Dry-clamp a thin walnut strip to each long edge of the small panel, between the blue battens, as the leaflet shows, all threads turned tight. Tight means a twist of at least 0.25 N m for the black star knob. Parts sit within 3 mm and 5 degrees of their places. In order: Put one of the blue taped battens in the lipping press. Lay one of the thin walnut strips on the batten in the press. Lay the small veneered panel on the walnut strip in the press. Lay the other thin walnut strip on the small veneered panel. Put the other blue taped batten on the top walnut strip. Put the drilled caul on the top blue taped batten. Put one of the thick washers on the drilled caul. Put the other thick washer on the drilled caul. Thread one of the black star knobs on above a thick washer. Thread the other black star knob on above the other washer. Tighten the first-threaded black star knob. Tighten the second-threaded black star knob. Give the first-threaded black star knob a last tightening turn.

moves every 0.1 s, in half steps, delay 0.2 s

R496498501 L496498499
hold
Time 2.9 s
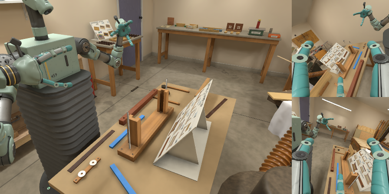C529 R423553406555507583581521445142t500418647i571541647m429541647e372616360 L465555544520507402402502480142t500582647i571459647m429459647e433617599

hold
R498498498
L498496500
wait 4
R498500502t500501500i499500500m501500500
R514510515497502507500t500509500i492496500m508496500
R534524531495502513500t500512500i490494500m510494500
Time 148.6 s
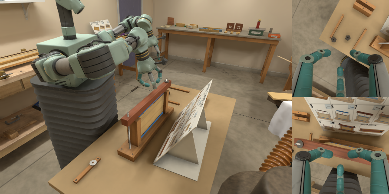C529 R507597445532595503428527436040t500472633i524514633m476514633e459543379 L515595553531595503549487414057t500536647i532482647m469482647e467548614

R424492366492512504500
R424492366490512504500
R424492366490512506500
R424492366490512506500
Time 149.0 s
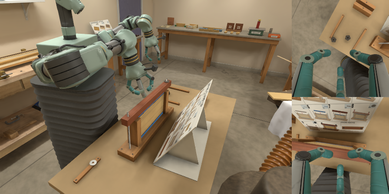C529 R495596424531595497424523440040t500472633i524514633m476514633e443542364 L515595553531595503549487414057t500536647i532482647m469482647e467548614

R426494368490512506500
R426494368490512506500
R430494378490510506500
R436494390490508504500
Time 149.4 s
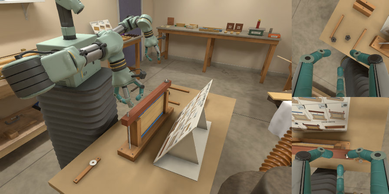C529 R484595402528596491419518444040t500472633i524514633m476514633e424544353 L515595553531595503549487414057t500536647i532482647m469482647e467548614

R448494410490506502500
R460494428
R472496452494502500500
R484496474496502500500
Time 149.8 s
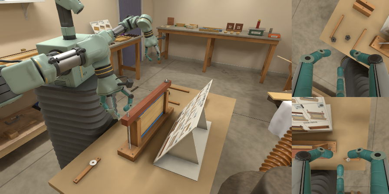C529 R474594384525596485416514447040t500472633i524514633m476514633e407548347 L514594552531595503549487414057t500536647i532482647m469482647e467548614

hold
R496498498
hold
hold
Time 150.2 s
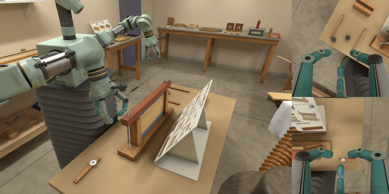C529 R470594378525595482416512447040t500472633i524514633m476514633e401550345 L515594552531595503549487414057t500536647i532482647m469482647e467548614

hold
hold
R498498502
R500498504
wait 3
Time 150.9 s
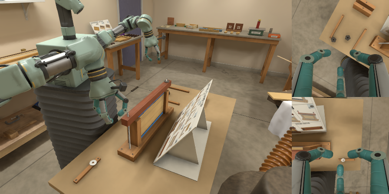C529 R470594378525595482416512448040t500472633i524514633m476514633e401550345 L515594552531595503549487414057t500536647i532482647m469482647e467548614

hold
B500500499
B500500489
B500500471
B500501453
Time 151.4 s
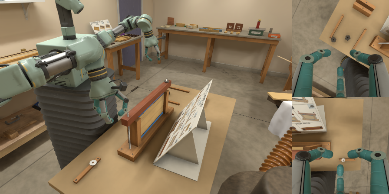C529 R470594378525595482416512448040t500472633i524514633m476514633e401550345 L515594552531595503549487414057t500536647i532482647m469482647e467548614

B500501442
B500501437
B500501440
B500501450
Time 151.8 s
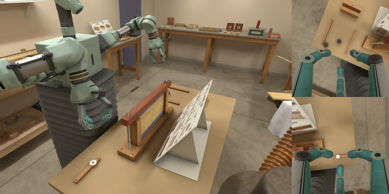C529 R454594369522595478409512460040t500472633i524514633m476514633e385550346 L522595535531595499537487408057t500536647i532482647m469482647e481548605

B500500467
R499496502 B500500485
hold
hold
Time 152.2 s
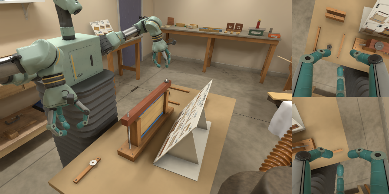C529 R438594362519595476405512472040t500472633i524514633m476514633e364550349 L527594519531595495525487404057t500536647i532482647m469482647e497548591

R499518513500498500500t500498500i502501500m498501500 B500500500
R500544523502496501500
R501576535505492505500
R504598545508488508500
